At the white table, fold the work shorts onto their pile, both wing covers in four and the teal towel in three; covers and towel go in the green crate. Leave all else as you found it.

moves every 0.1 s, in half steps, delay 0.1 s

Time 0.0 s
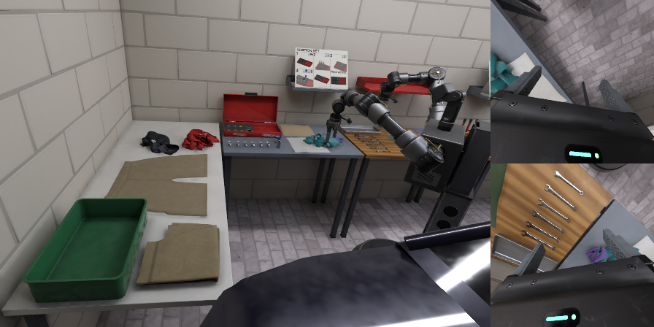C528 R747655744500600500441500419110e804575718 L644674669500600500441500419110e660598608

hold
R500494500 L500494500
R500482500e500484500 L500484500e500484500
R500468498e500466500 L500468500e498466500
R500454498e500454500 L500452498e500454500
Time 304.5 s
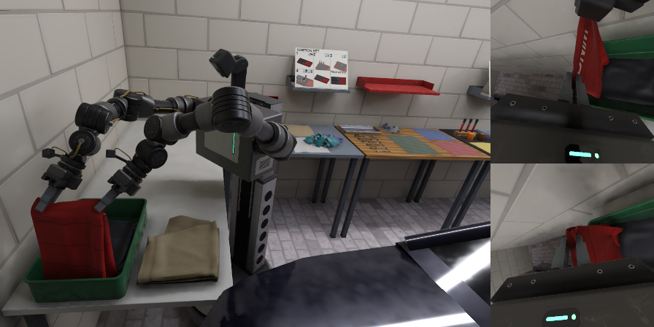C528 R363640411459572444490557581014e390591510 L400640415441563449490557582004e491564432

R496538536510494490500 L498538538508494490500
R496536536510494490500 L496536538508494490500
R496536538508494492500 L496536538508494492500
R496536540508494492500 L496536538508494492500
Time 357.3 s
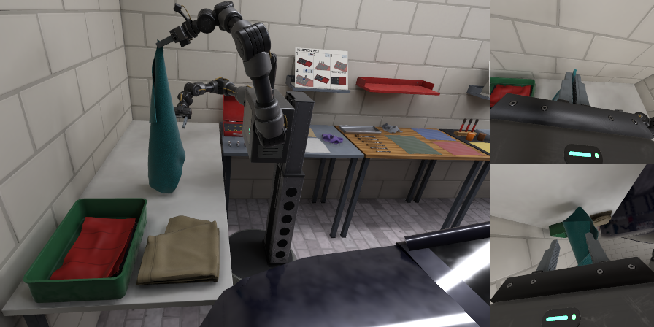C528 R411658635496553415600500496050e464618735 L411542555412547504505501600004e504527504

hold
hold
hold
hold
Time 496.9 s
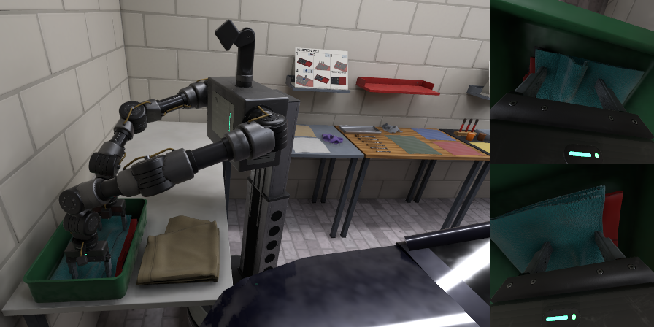C528 R379707471499600500599500512081e392607522 L386707413500600493401500488092e440611421

L502502500
R502502500
hold
hold
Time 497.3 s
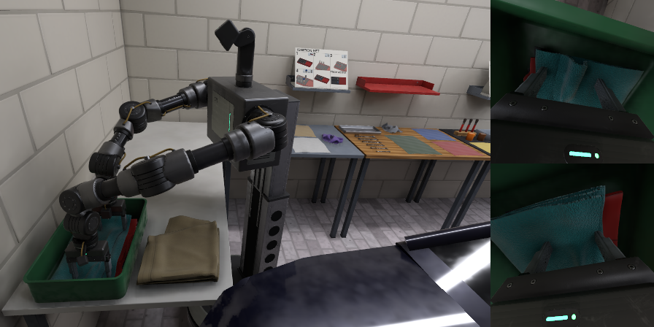C528 R379707471500600500599500512081e392607522 L386707413500600493401499488091e441611421

hold
L500494500
L502484500
L500474500
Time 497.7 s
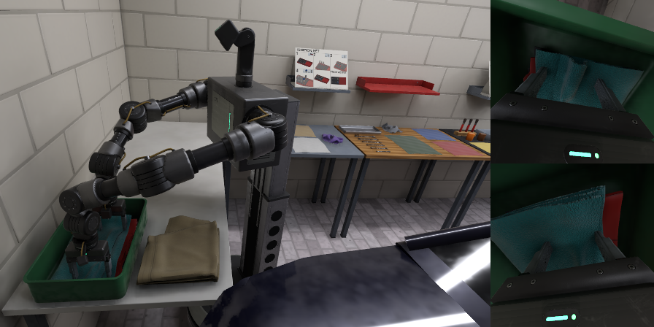C528 R379707471500600500599500512081e392607522 L386707413500600493401499488091e441611420

L500470500
L500474500
L500480498
L500488498
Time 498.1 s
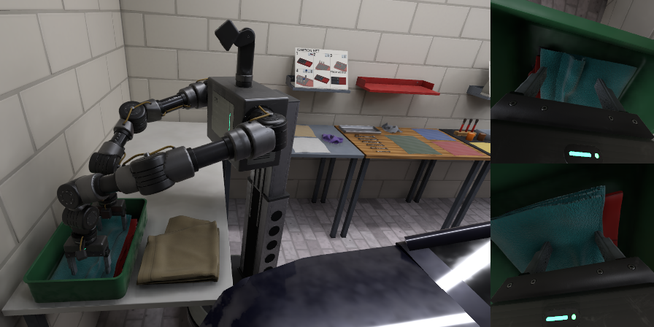C528 R379707471500600500599500512081e392607522 L386701413500600493401499488091e441607417

hold
L500500502
hold
hold
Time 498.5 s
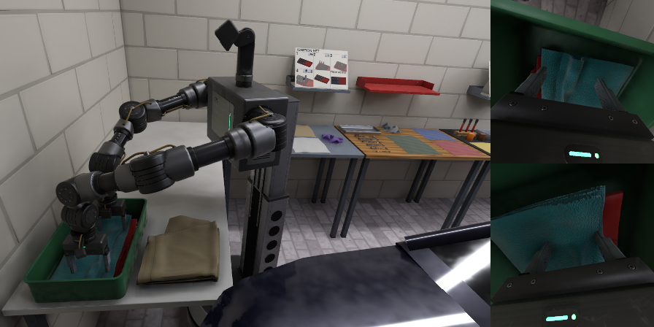C528 R379707471500600500599500512081e392607522 L386700412500600493401500488091e441606417

hold
L498496500500500500492
L494490500
L488486498500500502500
L484484498500500502492
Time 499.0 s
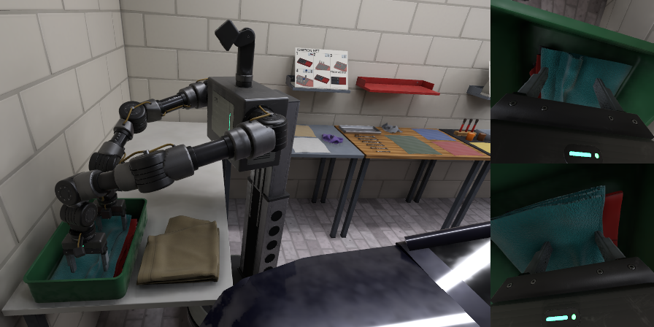C528 R379707471500600500599500512081e392607522 L385698412500600493401499488083e441605417

L482486498500500502500
L480492498500502502492
L478502498
L480508498500500502492
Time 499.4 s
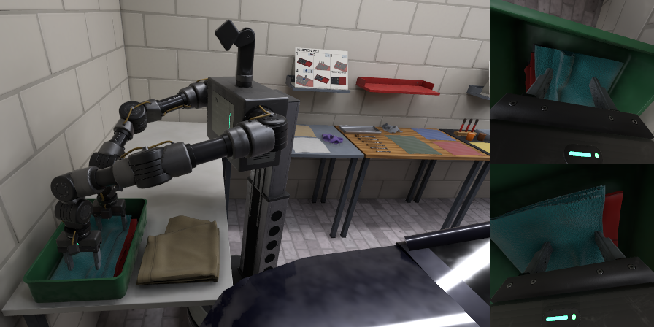C528 R379707471500600500599500512081e392607522 L381696412499600493401498488070e439604421

L484516500
L490520498500500500492
L494522500
L494520500498500500492
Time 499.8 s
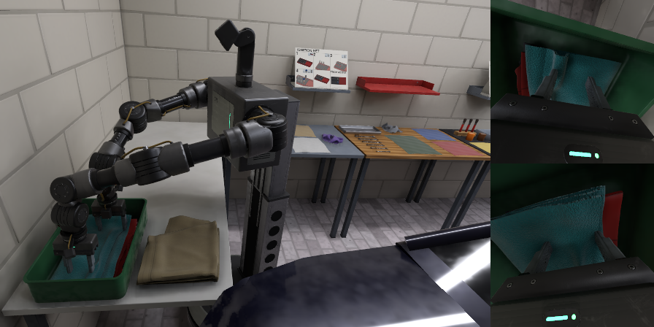C528 R379707471500600500599500512081e392607522 L379700411498600494401498488054e436609430

L498522500
L498522500500500500492
L500520500
L500516500500500500494
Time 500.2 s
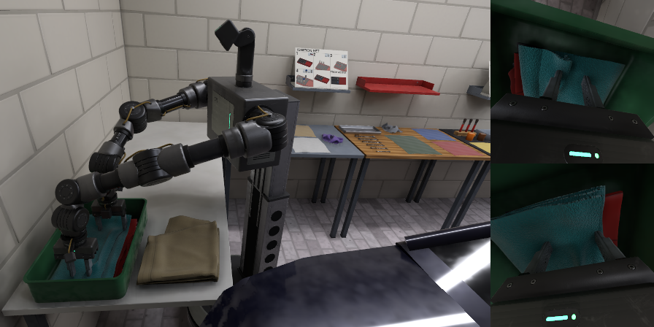C528 R379707471500600500599500512081e392607522 L378704412499600494401498489038e435614437

hold
hold
hold
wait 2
L498502498
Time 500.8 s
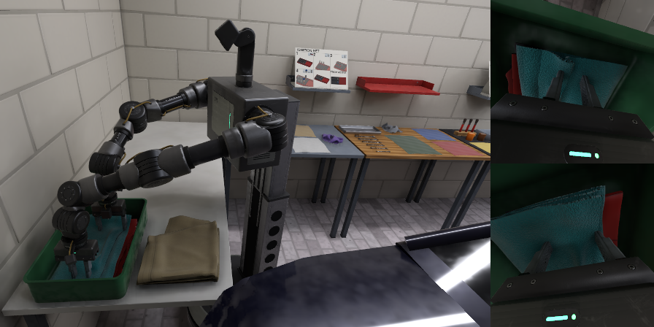C528 R379707471500600500599500512081e392607522 L378706412499600494401498488032e435615437

hold
hold
hold
L502502500500500502540
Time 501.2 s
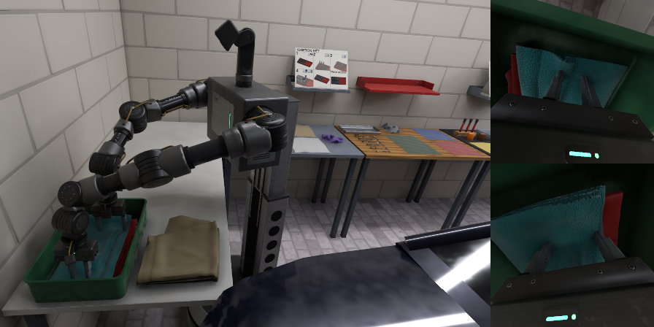C528 R379707471500600500599500512081e392607522 L378706411499600494401498488032e435615437

L508504500500498500540e502494484
L514504500500498500540
L520506500500500500540
L522502502500500500537
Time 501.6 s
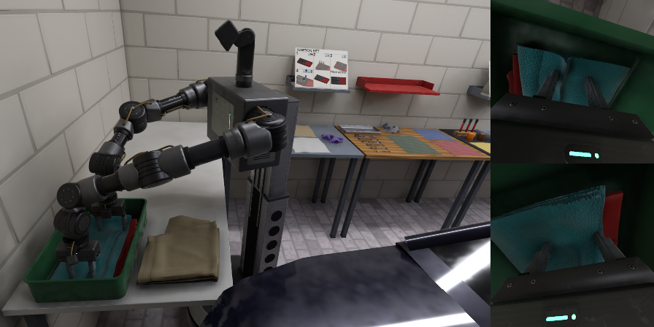C528 R379707471500600500599500512081e392607522 L379706412498600493401497488057e436614434

L524500502
L522500502
L518500502
L512500504
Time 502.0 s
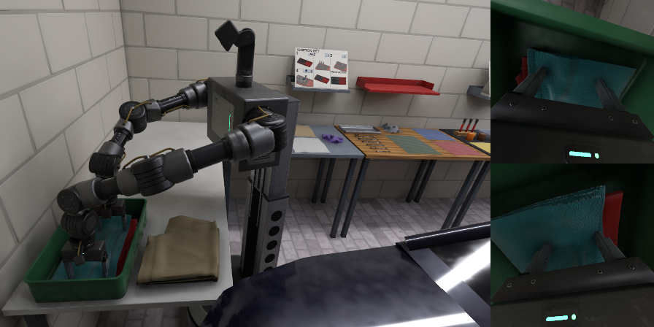C528 R379707471500600500599500512081e392607522 L384706412498600493401497488094e440611421

L506500502500502500500
L502502500
hold
hold
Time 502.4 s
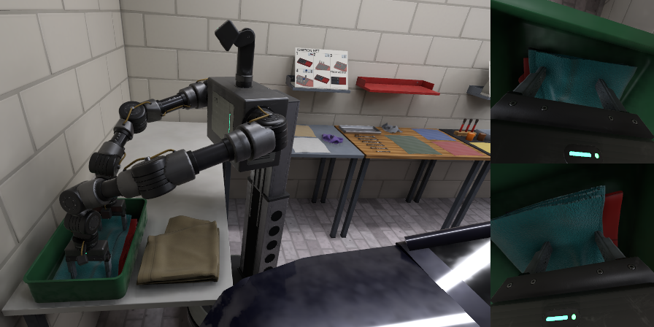C528 R379707471500600500599500512081e392607522 L386706412498600493401497488094e442610418

hold
hold
R502496500 L500494500
R502488500 L500488500
R500478500 L500478500
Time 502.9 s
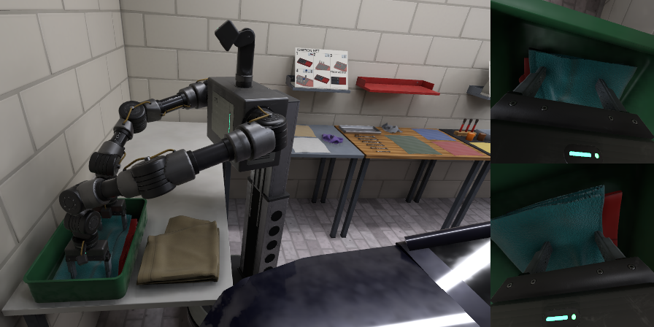C528 R379707471500600500599500513081e392606522 L386706412498600493401497488094e442610418

R500468500e492472504 L500472500
R500458502500500502500e488464508 L502462500500500502500
R500452504500500504500e486460514 L504454500502500504500
R504444508498500506500e480454522 L506446498502498506500
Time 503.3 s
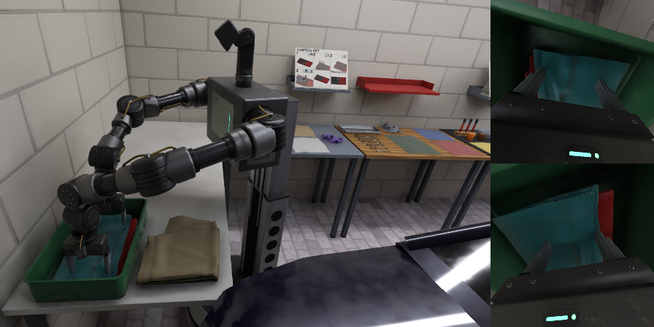C528 R379699471499600500599501512081e390601523 L386699412497600493401496488094e443606415

R508438512498500508500 L510440498502498506500
R508436516500500510500 L512438496502500506500
R510438518500500508500 L514438496502500506500
R510438514500500508500 L514438496502500506500
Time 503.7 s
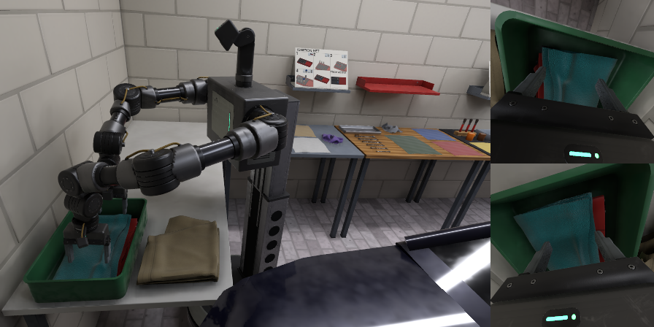C528 R380686474492600499599508512081e386591528 L388686412492600494401492488094e448598405

R510438514500500508500 L512436498504500506500
R510436514500500506500 L514436498504500506500e526448466
R512436514500500506500e500438514 L512438498502500508500e522432474
R512436516500500506500e506426510 L514436496502500508500e524432476
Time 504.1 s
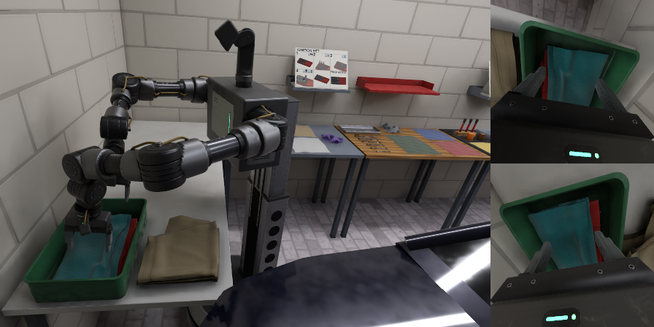C528 R382673477487599498598513512081e384581532 L391673411487599496402487487094e454590397

R514438516500500506500e506434510 L516438498502502506500e528448478
R512444514500500506500e506450510 L516444498502502506500
R510452510500500504500e508450510 L512450498502500504500
R510460508500500504500e512450504 L510460498502500504500e518470490
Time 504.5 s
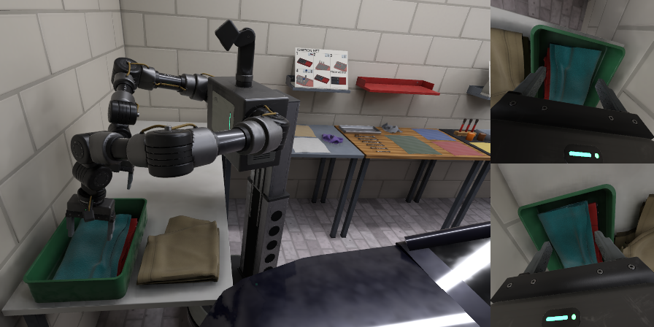C528 R385660480482598498598518512081e385568535 L394660411482598497402482488094e460578392

R508466508e512458504 L508468498e516464494
R506476508500500502500 L506476498500500502500e512472496
R504482506 L504480500500500502500
L502490500
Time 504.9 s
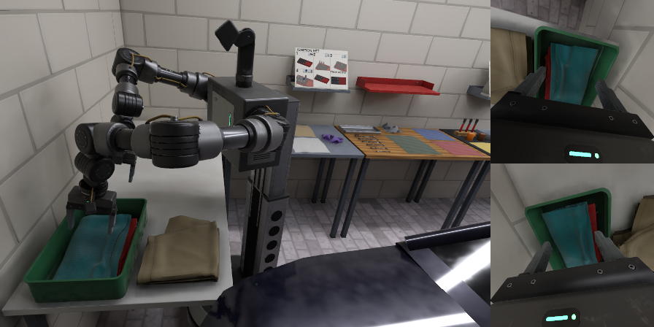C528 R386654482480598497597520512081e387559536 L395654410480598497403480488094e463571390

R500498500
hold
hold
R504492504500500502529 L508492502500500500516
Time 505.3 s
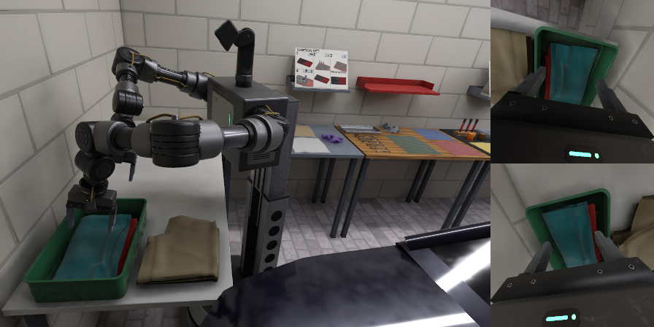C528 R386653482480598497597520512081e387559536 L395653410480598497403479488094e464571390

R510484510500498502500 L518482506
R518476516500496500500 L528472508500498500500
R524468522502494500500 L538464512e526464490
R528462528502494500500e516448516 L548458516502496500500e536452488
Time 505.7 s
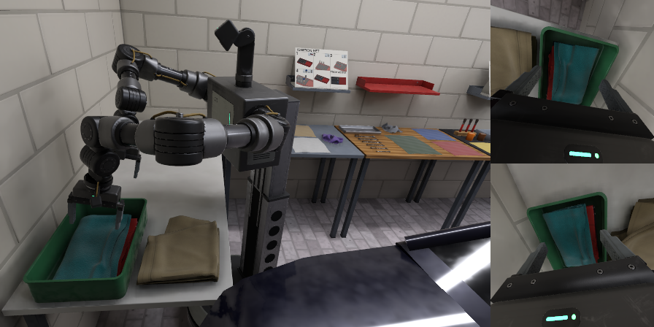C528 R389650484480598497597521514107e387556538 L400649411480598497403479487110e466569388

R532456536502492502500e520436522 L558454518e540454486
R536454544502492502500e514446530 L564454520500496500500e544450488
R536456546502492500500e508458536 L566456522500496498500e542450492
R532460550504488498500e506462542 L568460524502494496500e540458492
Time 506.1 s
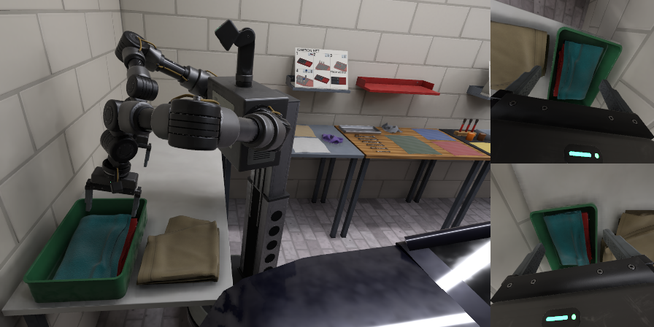C528 R396640492478598497596522520110e390545543 L412639415479598497404479484110e475558386

R530464556504486496500e506464546 L568464526504492494500e540456498
R532464560504486496500 L570466526504492492500e540452502
R532466562504486496500 L572468526502492492500e536460502
R528472558504488496500 L566474524502492494500e530472500
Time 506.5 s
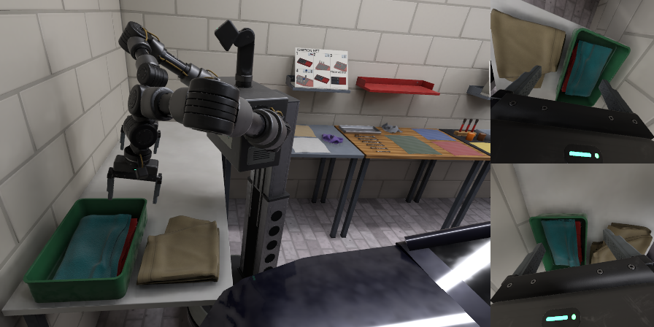C528 R402633504480598497594520529110e391537553 L426632421483598498404483479110e483549385

R522480550504490498500 L554482520502494494500
R514486536502492498500 L538490516502496496500
R508490526502494498500 L526494510
R504496514 L514496504500498498500
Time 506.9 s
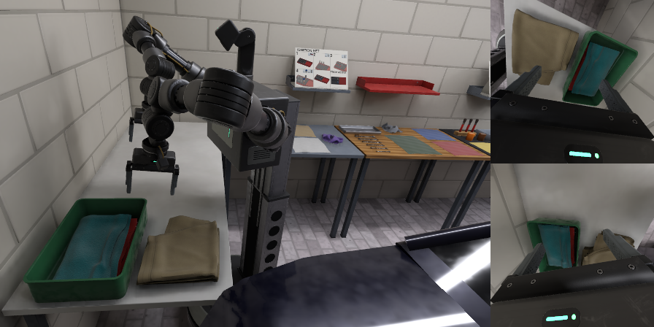C528 R406628514482598497591518537110e391533562 L437628425485599498404485475110e489544385

hold
hold
hold
hold
hold
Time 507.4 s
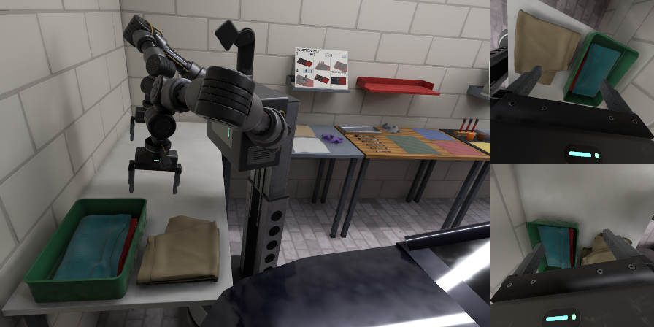C528 R407628515482598498591517537110e391532564 L438628425486599498405486474110e490544385

hold
hold
hold
hold
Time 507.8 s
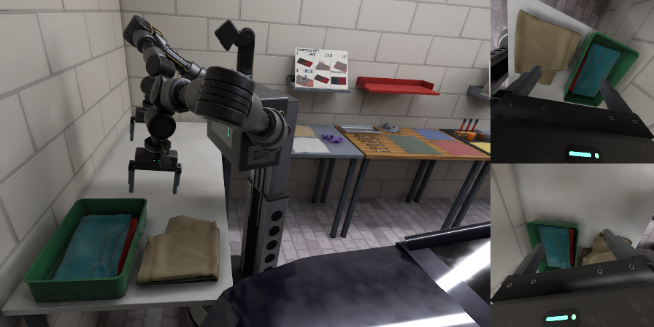C528 R407628515482598498591517537110e391532564 L438628425486599498404486474110e490544385

hold
hold
hold
hold
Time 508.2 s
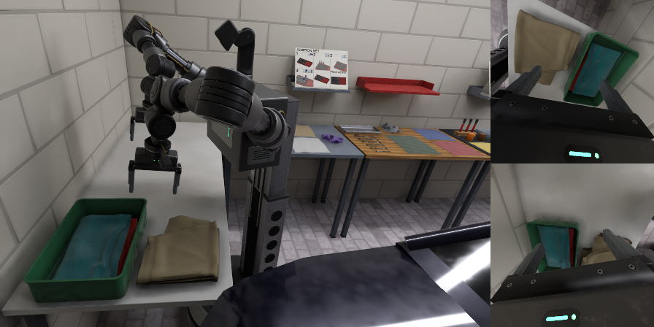C528 R406628515482598498591517537110e391532564 L438628425486599498404486474110e490544385

done
